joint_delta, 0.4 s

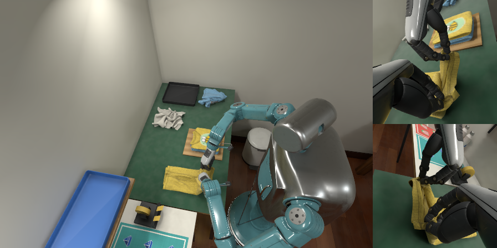R joints 56 34 -58 119 57 -77 20, 415 -57 128, -14 0 -99, 62 78 -9, 0, tips 15 43 122, 24 54 124, 3 55 123. L joints 53 32 -55 118 56 -79 17, 416 54 127, -14 0 -99, -60 79 9, 0, tips 13 -42 123, 21 -54 125, 5 -52 124. Torso joints 297. Base. Camera 397 477 1195, 15 -60 -78, -98 -17 -5

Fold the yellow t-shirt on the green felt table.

R501498500492503503494501t505528484i495482491m501492496 L502497499489505501492500t507469484i499523489m500508496 B519500499
